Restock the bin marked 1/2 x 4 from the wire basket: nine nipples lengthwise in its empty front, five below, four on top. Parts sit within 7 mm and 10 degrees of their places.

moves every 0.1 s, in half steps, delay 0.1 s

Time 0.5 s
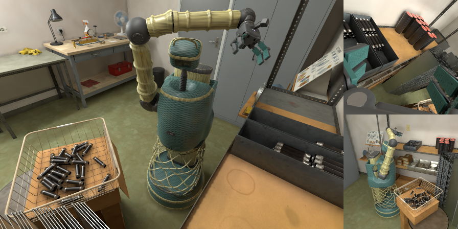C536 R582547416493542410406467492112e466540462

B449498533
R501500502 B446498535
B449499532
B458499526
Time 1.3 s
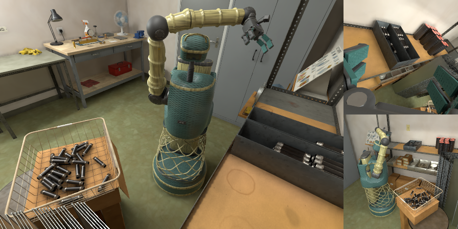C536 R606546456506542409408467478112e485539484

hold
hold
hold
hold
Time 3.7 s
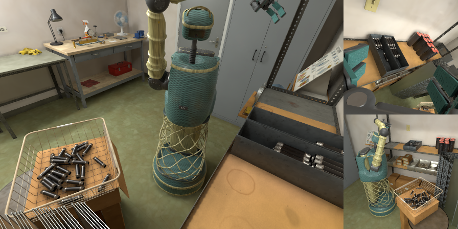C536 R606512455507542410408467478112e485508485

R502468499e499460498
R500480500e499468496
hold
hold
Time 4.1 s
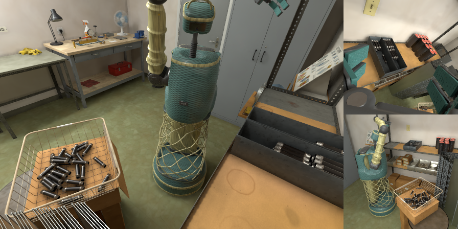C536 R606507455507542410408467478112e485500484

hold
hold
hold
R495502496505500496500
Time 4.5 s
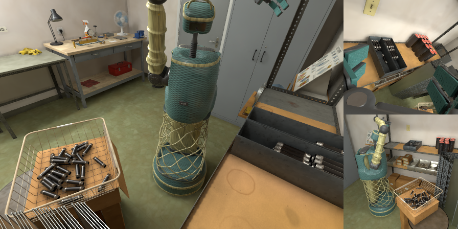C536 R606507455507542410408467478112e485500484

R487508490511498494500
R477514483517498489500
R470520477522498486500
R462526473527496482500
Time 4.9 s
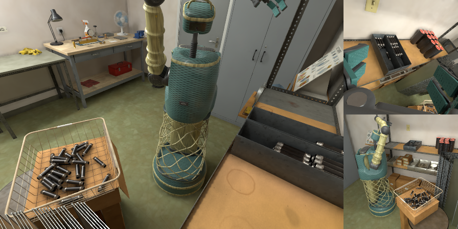C536 R602509453510550414407475474112e481501480

R456530468530496480500
R448532464531496481500
R444534462531498481500
R440540460533498480500e424562430
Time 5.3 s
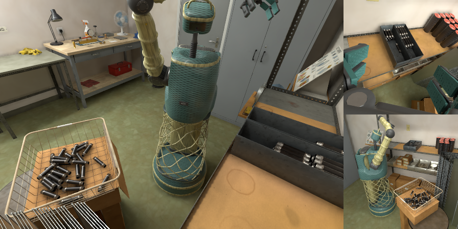C536 R592516446521565427405495468112e468509467

R433544458533500480500e419570431
R425548454529502483500
R419548453526502485500
R418548455522504489500
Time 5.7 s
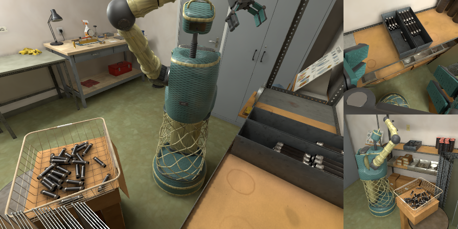C536 R579525437531575442406514469112e450524453

R416548456517508492500e418564475
R416548456510510497500
R414548457506510501500
R413548458501512504500
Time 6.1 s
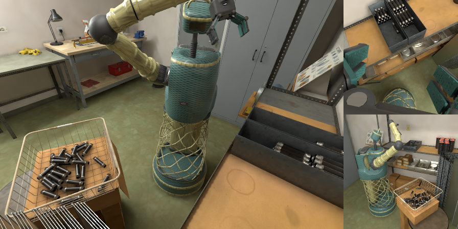C536 R560535427534580450406525476112e431538447

R413548458499514506500e432542514
R413548458498514507500e435544514
R413548458498514507500e436540518
R413548461498514507500e436540521
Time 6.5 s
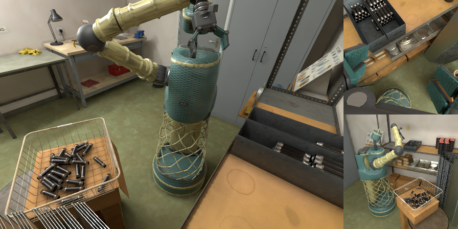C536 R538547416525580446403521486112e415548450

R411548465498514507500e438540524
R410548468499514506500e439542529
R411548469499514506500e439542532
R409550473498514507500e441544535
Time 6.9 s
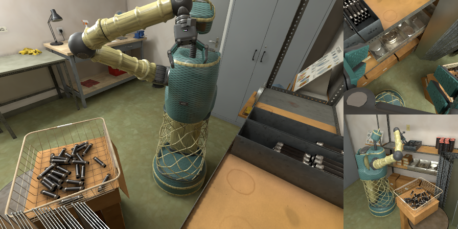C536 R518558409516581443402517496112e400558456

R408550475498514507500e442544539
R407550477500514507500e443544541
R407550480500514507500e444544542
R408550485499514506500e445544547
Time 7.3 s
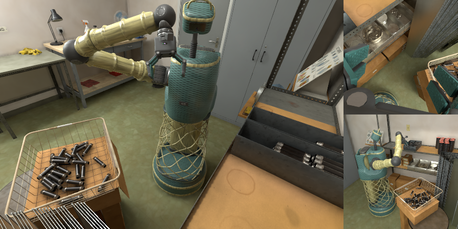C536 R497570403507581441401513506112e387568464

R406550489499514506500e448546550
R406550491499514506500e450546553
R407552493499514506500e452546556
R406550496500514507500e455544560
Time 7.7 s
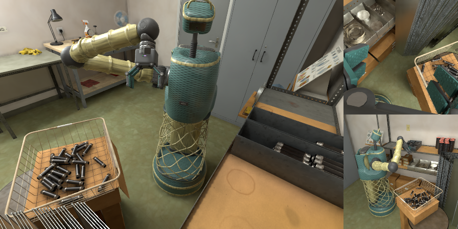C536 R476581400498580440402509516112e375578475

R404550500500514507500e459544562
R406550501499514506500e461544565
R405550504499514506500e464542568
R406552506501514504500e468540570
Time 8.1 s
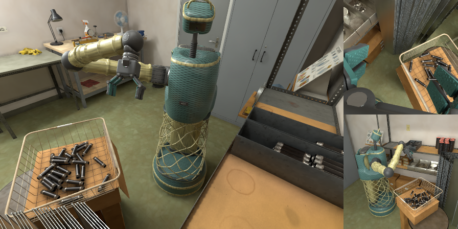C536 R458591400489580441403506525112e366589489

R408552507501514504500e472540569
R408554507502514503500e474544568
R410556508501514502500e476546568
R412560507501514502500
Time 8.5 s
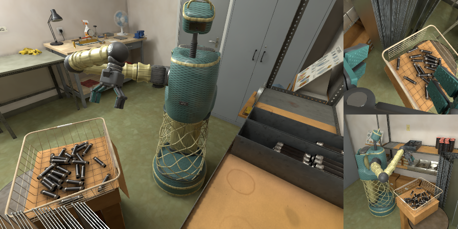C536 R434604401481580443407503536112e359598505

R413560508503512500500
R415562507502512499500
R415564507500512497500
R416566509502512496500
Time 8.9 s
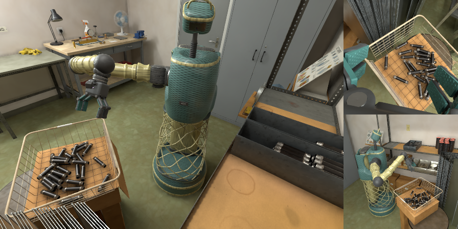C536 R414618403476581446411503545112e355607520

R419566509504512495500
R422570509502512493500
R426570509502510493500
R433562508502508493500
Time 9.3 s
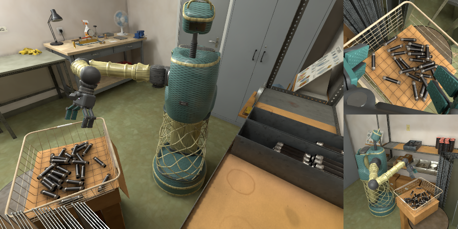C536 R396634405476583450415507553112e354613535

R446552506502508493500
R464536505502506496500
R478522504500504497500
R491510502
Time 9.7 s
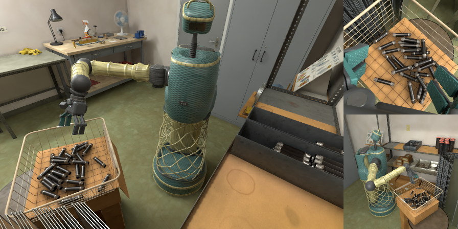C536 R386644406477585453418509557112e354616543

hold
R502500499
hold
R500500500500500500460
R500504500502504499460
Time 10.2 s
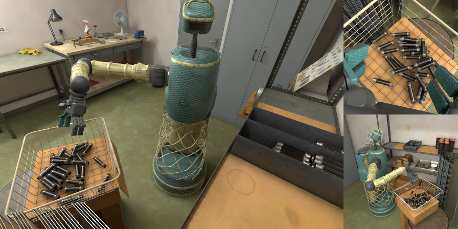C536 R384645406477585453419510557112e354616544

R500512500505510496460
R500524500507516492460
R499532498507522490464
R497538500509526488500e498508474
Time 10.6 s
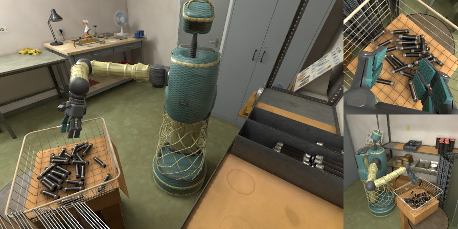C536 R384648406477587457423511563060e354616542

R497544500512530486500e498510471
R497548500512532486500e499510468
R497546500512532486500e499506473
R497544500511532484500
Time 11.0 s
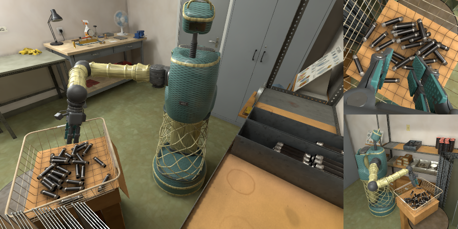C536 R383658406478592469440513579040e354618536

R497544500511530484500
R494544499512530486500
R497546500512532486500
R499548498512532486500
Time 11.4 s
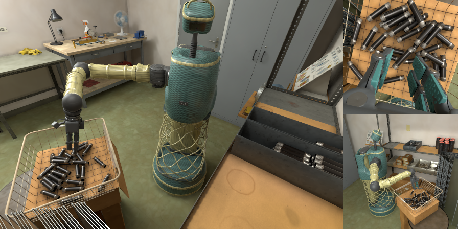C536 R382668405483597482462511592040e354619530

R497550500512530486500
R498554501511530484500
R500558500509532486500
R500566500510530487500e502522483
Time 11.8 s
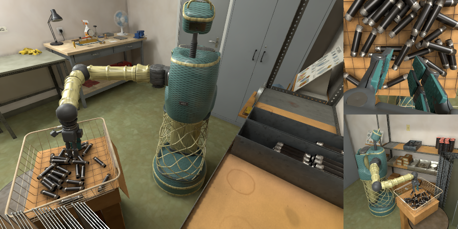C536 R381678405491599492483506598040e354621526

R501572502509524488500
R501568502505514494500
R501556502
R503540500
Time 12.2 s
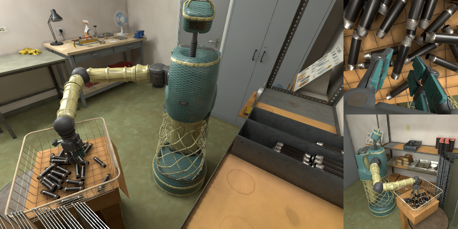C536 R381695405500600501505499600040e354625522

R500526500
R500514500
hold
hold
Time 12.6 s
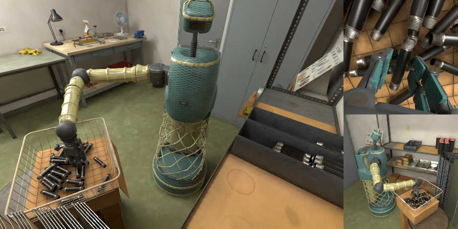C536 R381702405500600501505499600040e354627521

R501498502500500500460
hold
hold
hold
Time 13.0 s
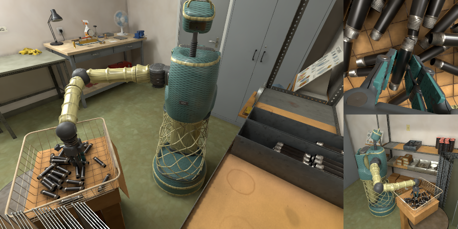C536 R381702406500600501505499600021e354627522

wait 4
R503498500
hold
hold
R500482500
R500462500498500501500
R502438499494500505500
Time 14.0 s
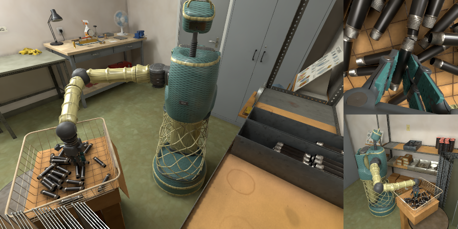C536 R381702406500600501505499600021e354626522

R502418499487500510500
R502402499481500515500e497482532
R503392498477500520500e498484537
R508388494474498522500e499482531
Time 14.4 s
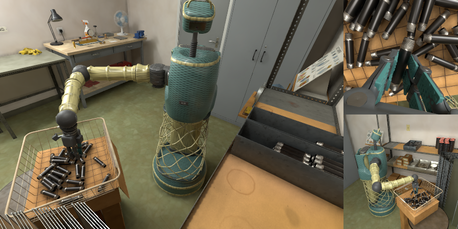C536 R381684405493599491504509599021e354622527

R517390489474494522500e499482521
R535398486476486521500
R548408481479480521500
R565422476483476521500
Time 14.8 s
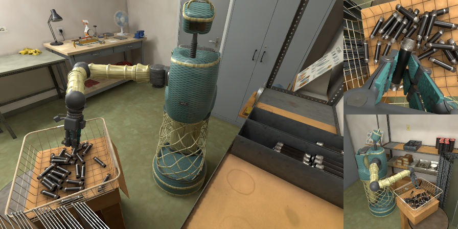C536 R385660404478593471496529596021e354619532

R577434472487472520500
R583438470489468518500
R584438469491466517500
R587440469492466516500e506488442
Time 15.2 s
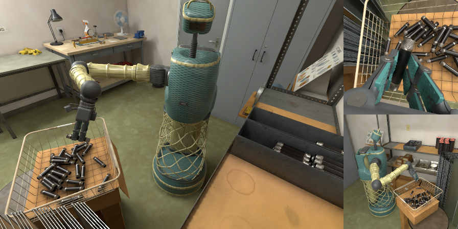C536 R398646399472586458475536590021e354615525

R590440469494468515500
R590440469495468514500
R589438468495466514500
R590438469498466514500
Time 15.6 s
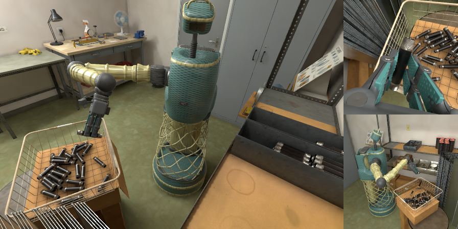C536 R420631391474580445446536577021e356610511

R588440471500468513500e521472426
R588440471501468512500
R590440469501466512500
R590438469501468512500
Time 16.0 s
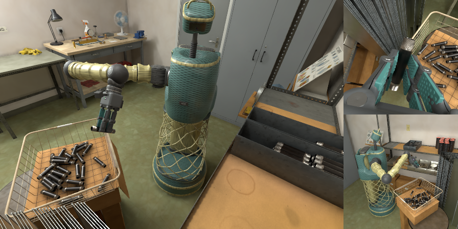C536 R439618385481577439426529560021e361603495

R590440469501468512500
R590440469501468512500e538464428
R588438471500468513500e542462430
R588440471500468513500e545460433
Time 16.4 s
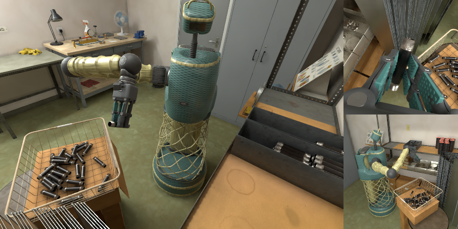C536 R459605378489577437411520540021e369594479

R588440471500468513500e547460436
R590440469500468513500e551458438
R590438469498468511500e554460442
R588438471497468512500e556460445
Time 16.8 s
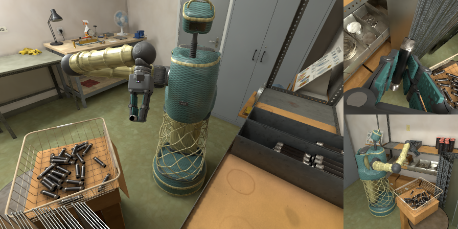C536 R478592371497576436402510517021e380584464

R588440471497468512500e557462446
R589440472497468512500e561460448
R591442471497468512500e562464450
R593446470497468512500e565468450
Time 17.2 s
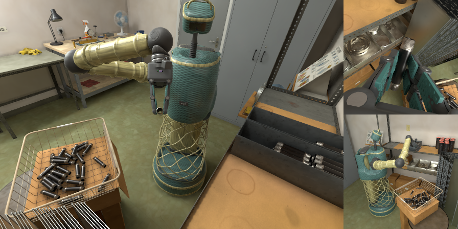C536 R498578365505576435400500493021e393575452

R594450469497466510500e566474452
R594458469498464507500e565482453
R594464469498462507500e565488453
R595468470499462506500e565494453
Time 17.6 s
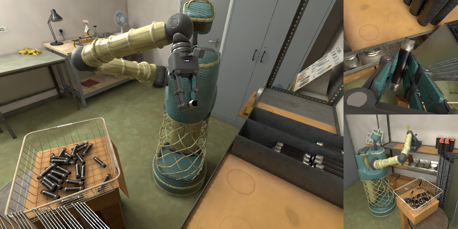C536 R519568358515576437406492468021e408569441

R595472470500462503500e568498454
R594478469500462503500e569504455
R590480469498464501500
R579484475500468500500
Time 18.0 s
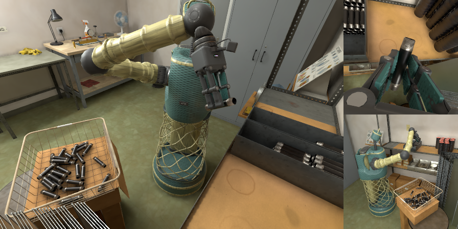C536 R540561351530577444420489442021e424568430

R567488482502472499500
R548492486500480500500
R528494491500488500500
R513496498
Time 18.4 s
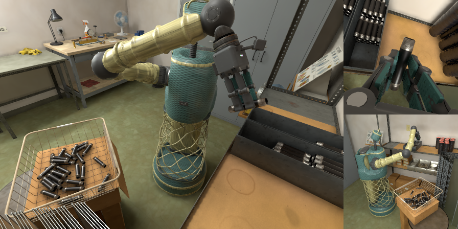C536 R554559347540578452433489427021e436569424

hold
R500500500
hold
hold
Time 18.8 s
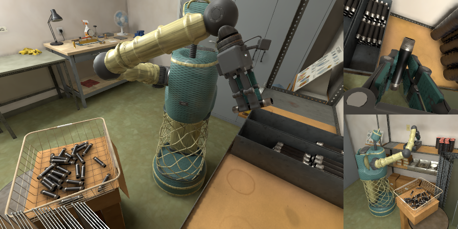C536 R556558346541578453435489425021e437569423

hold
R508506507504498502500
R517516509509498506500
R528530514518496511500
R537538519524496515500
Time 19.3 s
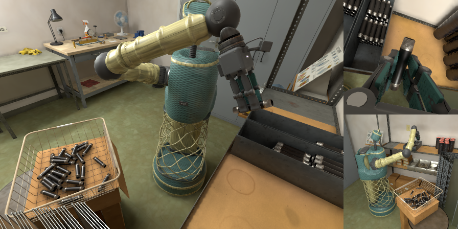C536 R557560347541579455436490424021e439569422

R545546523528496517500e563504477
R549550525531494517500e573506474
R551554527533494517500
R551554527535494519500
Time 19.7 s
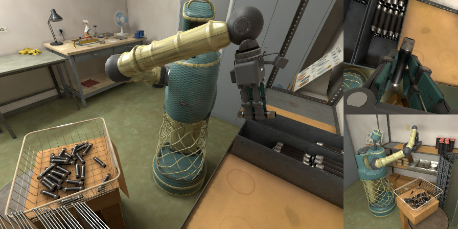C536 R567570352531592476440499420021e453569418

R551552527533494520500
R551554527532494519500e580498489
R549564528532494516500e568494496
R545570529530496513500e557490499
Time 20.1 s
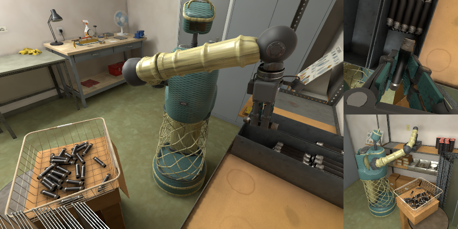C536 R577581357520598498442510419021e470570414

R531578524522498506500e526510495
R519582518512498499500
R508576514506500495500
R506562511506500495500
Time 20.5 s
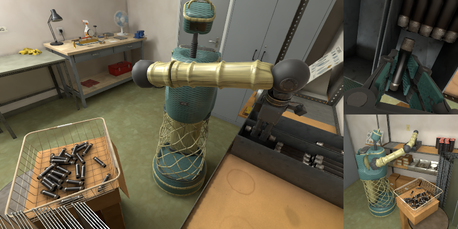C536 R585598363512598518443521421021e477572412

R506544508
R502532503502500499500
R498524501
R498522501500500500510
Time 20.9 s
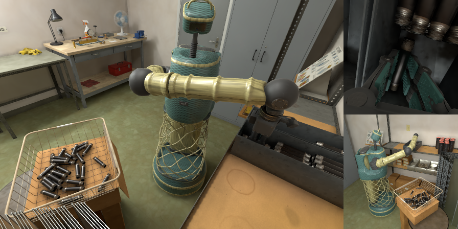C536 R587611364515597521444526421021e475579410

R500512500500500500505
hold
hold
hold
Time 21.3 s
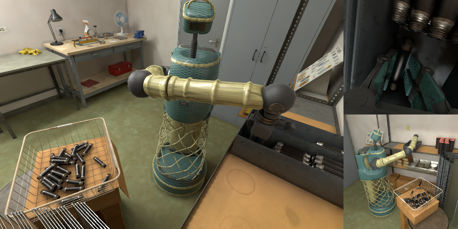C536 R586614364515597521444526421025e474580410

hold
R499486498
R499468496
R495444494497500502500
